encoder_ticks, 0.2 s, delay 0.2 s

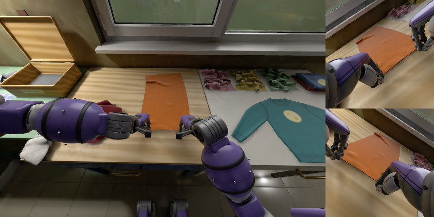R joints 24 13 -21 133 4 -93 26, 388 -92 814, -9 10 -99, 100 5 -8, 0, tips 14 43 124, 22 52 126, 4 56 125, -12 51 121. L joints 99 47 -108 130 26 -67 93, 396 75 815, -10 -9 -99, -98 17 9, 0, tips 14 -41 123, 21 -51 125, 4 -54 125, -13 -51 121. Torso joints 421. Base. Head 0 53. Camera 165 0 1294, 61 0 -79, 0 -100 0
2321,2197,1805,3557,2091,991,2343,0,14,43,124,22,52,126,4,56,125,-12,51,121,3177,2578,816,3526,2348,1285,3109,0,14,-41,123,21,-51,125,4,-54,125,-13,-51,121,421,0,0,2048,2048,2647

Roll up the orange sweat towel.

2326,2199,1807,3538,2083,1033,2340,43,14,16,124,21,76,127,4,75,126,-13,76,122,3169,2572,820,3507,2319,1292,3109,41,15,-17,124,21,-73,126,4,-73,125,-13,-76,122,421,0,0,2048,2048,2647
